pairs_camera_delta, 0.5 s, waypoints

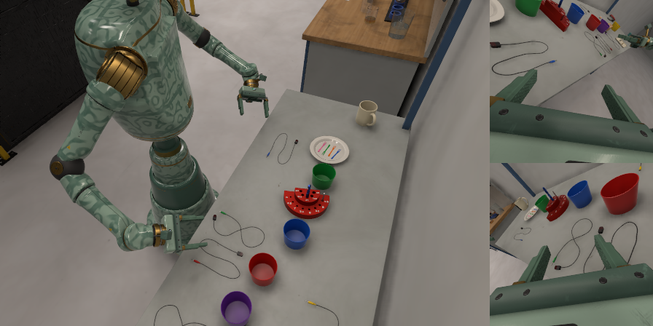R -140 220 1034, 89 1 45, 17 91 -37, 75. L 42 -219 1410, 10 95 -31, -92 -3 -40, 110. Base. Camera 1033, -2 -66 -75

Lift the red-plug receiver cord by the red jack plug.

R: position x=-40 y=+26 z=-1 rotation rx=-6.7 ry=-1.2 rz=+19.6 grip=-32 | L: position x=+0 y=+0 z=+0 rotation rx=+0.0 ry=+0.1 rz=-0.1 | base forward=+0 left=+0 turn_left=+0.0
